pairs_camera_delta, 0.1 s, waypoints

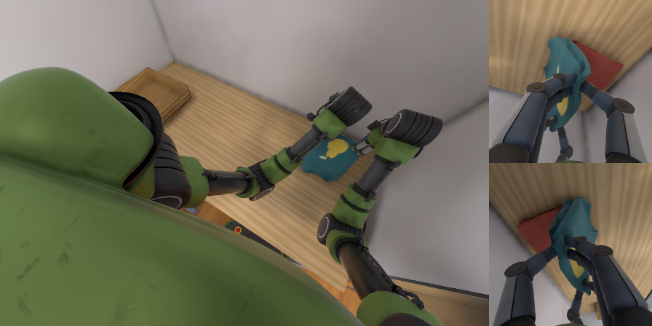R 419 -53 620, -9 34 94, -69 66 -31, 4, tips 0 -23 144, 12 -2 145, -12 -2 145. L 313 -104 645, 16 45 88, 20 -89 42, 2, tips 0 20 143, 12 2 145, -12 0 145. Base. Camera 734, 0 -45 -89

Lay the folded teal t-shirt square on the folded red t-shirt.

R: position x=+10 y=-16 z=+12 rotation rx=+1.1 ry=+0.7 rz=-0.3 grip=-4 thumb thumb_x=+0 thumb_y=+20 thumb_z=-7 index index_x=+0 index_y=-14 index_z=-8 middle middle_x=+0 middle_y=-14 middle_z=-8 | L: position x=+10 y=-16 z=+12 rotation rx=+0.8 ry=+0.1 rz=+0.2 grip=-2 thumb thumb_x=+0 thumb_y=-19 thumb_z=-7 index index_x=+0 index_y=+12 index_z=-7 middle middle_x=+0 middle_y=+14 middle_z=-7 | base forward=+1 left=+0 turn_left=+0.0
